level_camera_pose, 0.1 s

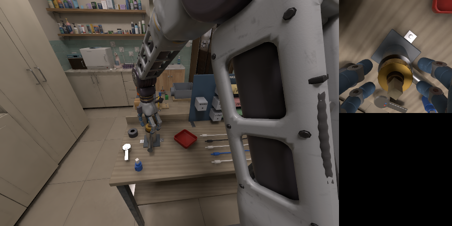R -100 381 444, -1 100 0, 71 1 -71, 61, tips 18 -39 146, 18 39 147, -18 38 147, -18 -38 147. Camera 493, 0 56 83, 100 0 0
R475595361499600500571501429061t500500500i500500500m500500500r500500500

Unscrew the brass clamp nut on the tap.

R475595361499600500571501430057t500503500i500496500m500497500r500504500
